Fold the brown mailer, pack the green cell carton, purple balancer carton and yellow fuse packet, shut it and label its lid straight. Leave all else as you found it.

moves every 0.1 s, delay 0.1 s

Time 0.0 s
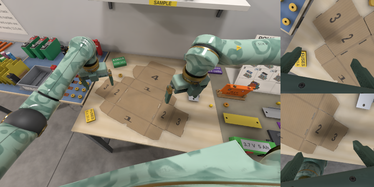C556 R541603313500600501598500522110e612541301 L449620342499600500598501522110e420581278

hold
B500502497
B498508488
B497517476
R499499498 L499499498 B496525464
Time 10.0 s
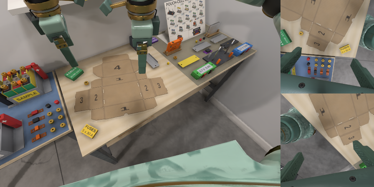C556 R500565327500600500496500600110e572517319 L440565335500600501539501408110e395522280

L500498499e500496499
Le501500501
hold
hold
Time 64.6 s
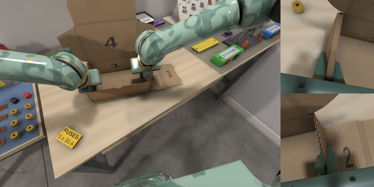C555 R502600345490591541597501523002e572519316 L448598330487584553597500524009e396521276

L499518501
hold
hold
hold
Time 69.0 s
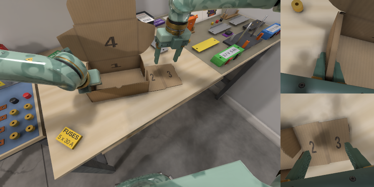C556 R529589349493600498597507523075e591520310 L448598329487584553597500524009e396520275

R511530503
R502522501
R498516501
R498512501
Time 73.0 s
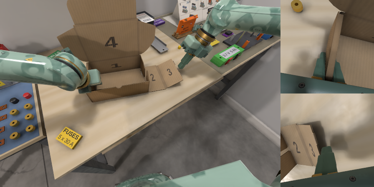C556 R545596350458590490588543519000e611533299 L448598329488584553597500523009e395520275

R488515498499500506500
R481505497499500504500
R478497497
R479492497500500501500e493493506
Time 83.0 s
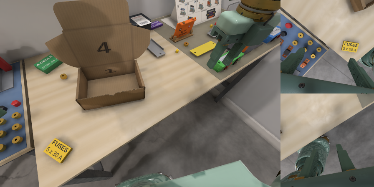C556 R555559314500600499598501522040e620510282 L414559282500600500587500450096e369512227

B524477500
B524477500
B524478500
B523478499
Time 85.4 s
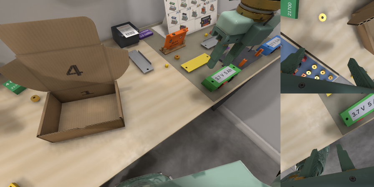C556 R555559314500600499598501522040e620510282 L391566295500600499587499451096e367519228

L476513544e508499531
L476512544e510498532
L476512544
L476513543
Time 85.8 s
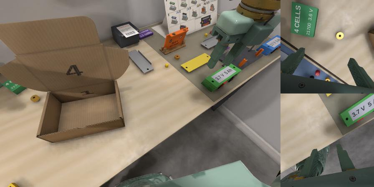C556 R555558314500600499598500522040e620510282 L381572314500600499587499451096e372518243

L477514542
L480519537
L485525529
L491531517
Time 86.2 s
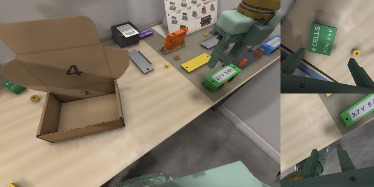C556 R555558314500600499598501522040e620510282 L372580329500600499587499451096e379524258

L496533507501501500500
L499522502
hold
hold
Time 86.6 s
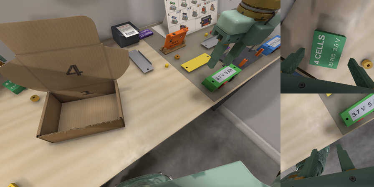C556 R555558314500600499598501522040e620510282 L371589331500600499587499450096e380529260

hold
L500512500501499500497
L500523500
L500525500500499500497
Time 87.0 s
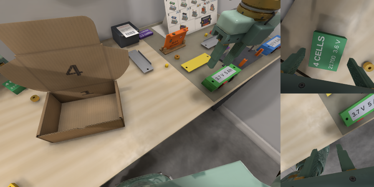C556 R555558314500600499598501522040e620510282 L371594331500600500587500451093e380531260

L500520500
L500511500500500500497
L500504500
L500500500500500500497
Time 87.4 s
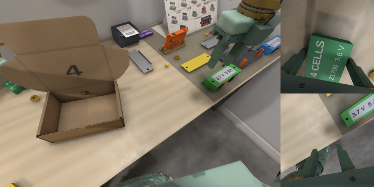C556 R555558314500600499598501522040e620510282 L371600331500600500587500451087e380534261

L500499499
L500499499500500500497
Le501496500
L500499500500500500497
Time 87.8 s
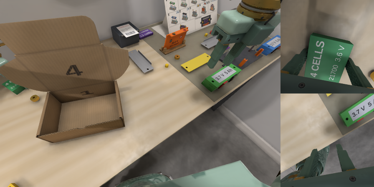C556 R555558314500600499598501522040e620510282 L371601331500600500587500451081e380534261

hold
L500500499500500500497
hold
L500500499500500500497
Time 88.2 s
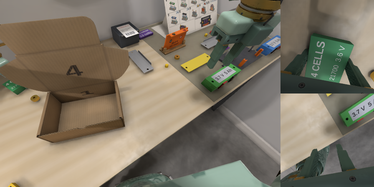C556 R555559314500600499598501522040e620510282 L371600332500600500587500451076e380534261

hold
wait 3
L500483499
L500465499
L501452499
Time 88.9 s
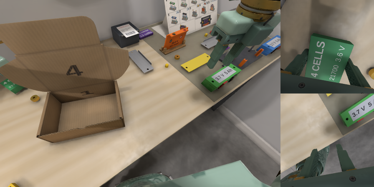C556 R555559314500600499598501522040e620510282 L371594331500600499587500451076e380530260

L503449497
L507454486500498500500
L512464474500496500500
L516479462500495500500e481485463
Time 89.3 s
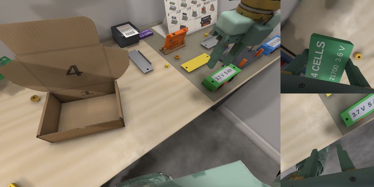C556 R555559314500600499598501522040e620510282 L374575326500600500589500454076e377522254

L520491456500495500500e481490460
L522497454500494500500
L523498453500494500500
L522499452499494499500
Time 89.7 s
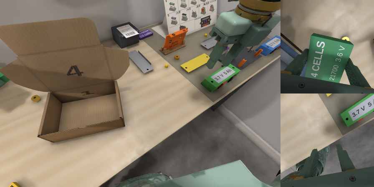C556 R555559314500600499598501522040e620510282 L383574307499600501592501461076e369521236

L522499453499493499500
L522499453499493499500
L524499454499494500500
L530500461499492500500
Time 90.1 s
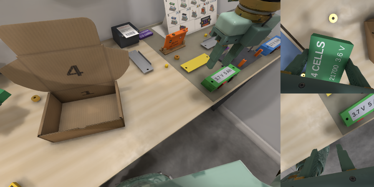C556 R555559314500600499598501522040e620510282 L392574287499600501596501470076e365524221

L538500472499489499500
L544500490499487499500
L547501506499486499500
L549501515500486499500e513474542
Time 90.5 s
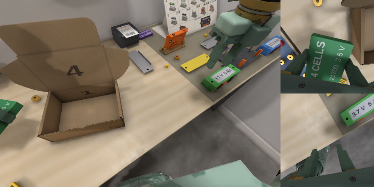C556 R555559314500600499598501522040e620510282 L410575282500600500599500489076e366521225

L549501518500486499500e519471546
L548501518500485500500e522475547
L548501518500485499500e526479546
L549501518500486499500
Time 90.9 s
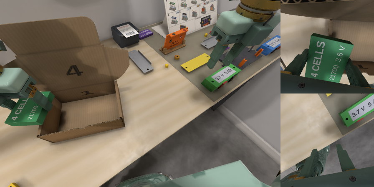C556 R555559314500600499598500522040e620510282 L431575290500600500599500511076e376509245

L546501517500487499500
L529500510501492499500
L511499503
hold
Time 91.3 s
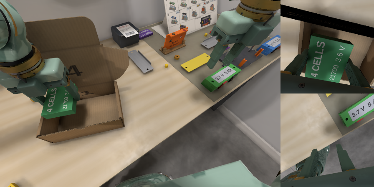C556 R555559314500600499598501522040e620510282 L443575294500600500597500523076e384504256

hold
hold
hold
L500514497
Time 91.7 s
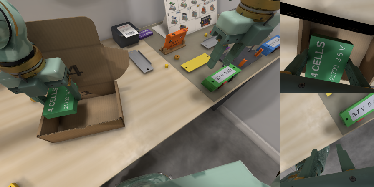C556 R555559314500600499598501522040e620510282 L443575294500600500597500523076e384505256

L501529496
L501533497
L501530499
L500529499
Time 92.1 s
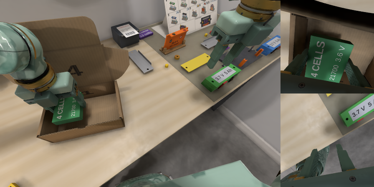C556 R555559314500600499598501522040e620510282 L443589294500600500597500523076e384512260

L500527499
L500520499
L500514499500499500510
L500507499
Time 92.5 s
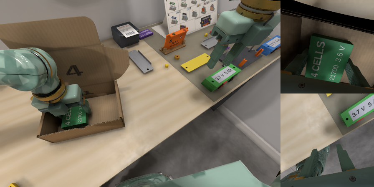C556 R555559314500600499598501522040e620510282 L443599294500600500597500523084e384518262

L500501499500500500500
hold
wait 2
R500496499500492500504 L500478500
R500492500500485500509 L499456500500500500497
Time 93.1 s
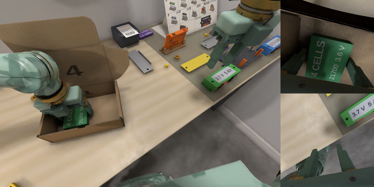C556 R555559314500600499597501523041e620510282 L443599293500600499597500523086e384516261

R501490499500483500500 L495448497
R501491499500482500505 L489451495500500500497
R500491500500482501500 L478457492500501500497
R499491500500482500505 L468463488499501501497
